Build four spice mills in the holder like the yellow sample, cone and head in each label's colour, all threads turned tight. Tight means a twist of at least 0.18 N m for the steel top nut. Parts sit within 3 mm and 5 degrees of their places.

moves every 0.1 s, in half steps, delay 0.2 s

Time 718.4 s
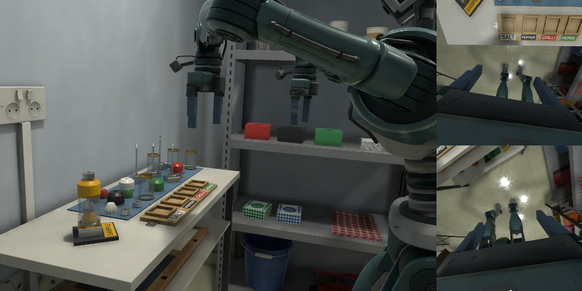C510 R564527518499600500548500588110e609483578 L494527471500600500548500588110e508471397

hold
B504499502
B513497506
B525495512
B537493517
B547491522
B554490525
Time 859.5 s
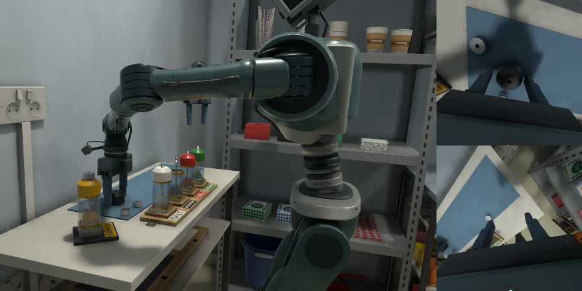C510 R479542608499600500572500569065e554491620 L430588497500600500528500596068e461504435

L500500500500500500460
L500500500500500500460
L500500500500500500460
L500500500500500500490
L500500500500500500490
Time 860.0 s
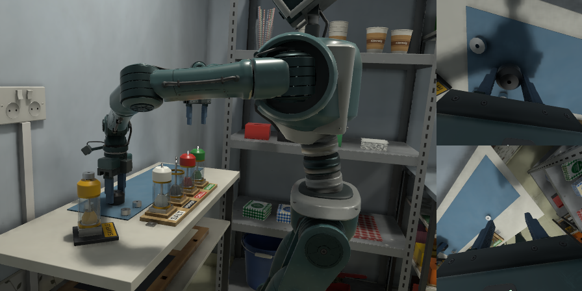C510 R479542608499600500572500569065e554491620 L430588497500600500528500596051e461505435

L500500500500500500490
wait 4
L509480502
L522456505
R500500500 L541436507
L555426508
L564420510
L567422509
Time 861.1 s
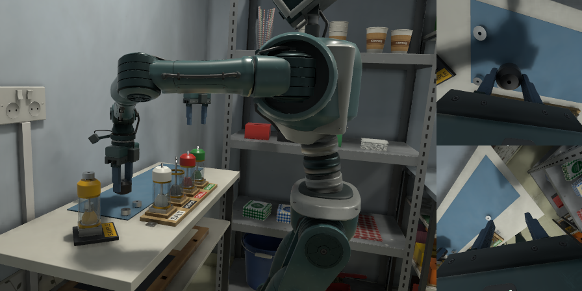C510 R479542608499600500572500569065e554491620 L437578498500600500528500596051e461499432

L568424510e504448488
L570424512
L571428513
L568436510
L555456508
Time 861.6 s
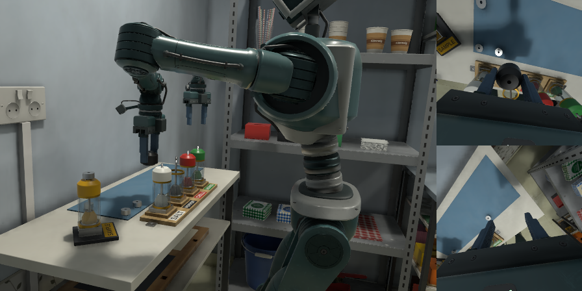C510 R479542608500600500572500569065e554491620 L456556501500600500528500596051e462486427

L541476507
L520490503
hold
L500500500
hold
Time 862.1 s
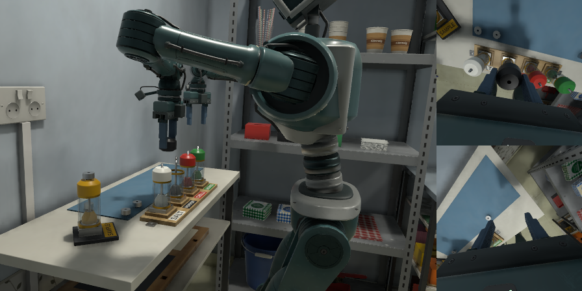C510 R479542608499600500572500569065e554491620 L467548502500600500528500596051e463480428

hold
L510502497
L519504495
L523506493
L523508493
L518510496
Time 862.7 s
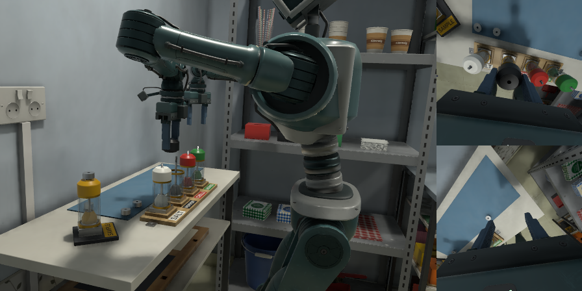C510 R479542608499600500572500569065e554491620 L469548502500600500528500596051e463480428

L511510499
L507510498
L504510498
L500512500
L500516500
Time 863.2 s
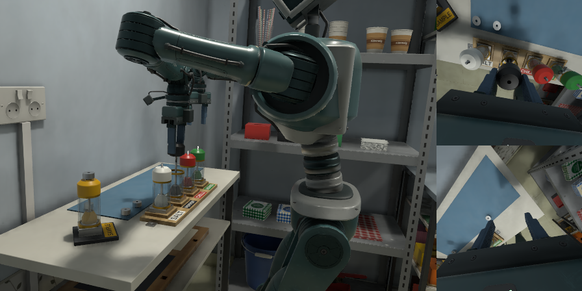C510 R479542608499600500572500569065e554491620 L473551501500600500528500596051e463481427

L500526500
L500534500e498510506
L500534500
L500530500
L500524500
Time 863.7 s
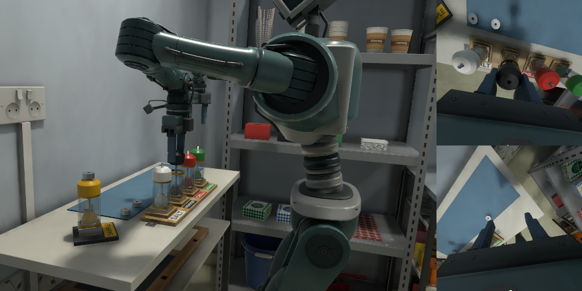C510 R479542608500600500572500569065e554491620 L473558501500600500528500596051e462483428

L500518500
L500514500
L500512500
hold
hold
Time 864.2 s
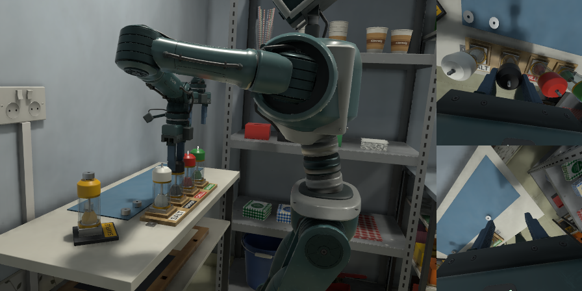C510 R479542608499600500572500569065e554491620 L473564501500600500528500596051e462486429

L500504500500500500515
hold
hold
L499500502
hold
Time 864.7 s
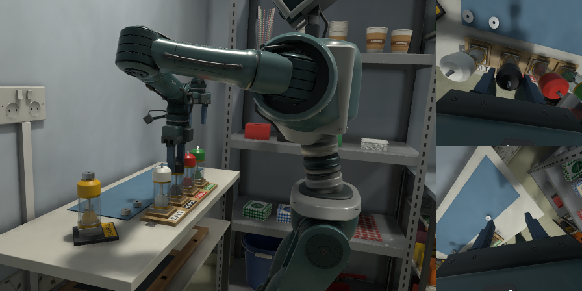C510 R479542608499600500572500569065e554491620 L473564501500600500528500596064e461487429

hold
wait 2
L500478500
L498456499500496500500
L485446493500480500500
L469446488500460500500
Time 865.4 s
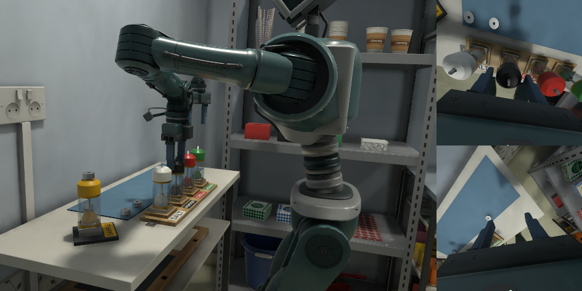C510 R479542608500600500572500569065e554491620 L473561501500600500527500596066e462486429

L450456483500440500500
L439470480500424500477e507480475
L439492480500420500500
L445512482500420500500
L454530484500420500500
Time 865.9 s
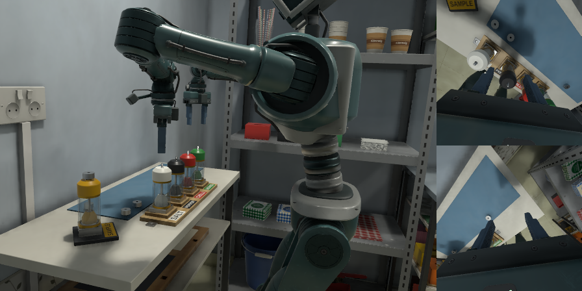C510 R479542608499600500572500569065e554491620 L461550497500600500476500597059e463480423

L460540486502418501500
L470548489502418501500
L478554493500418500500e496518505
L484558495500418500500e495520509
L485562496500418500500e495524509
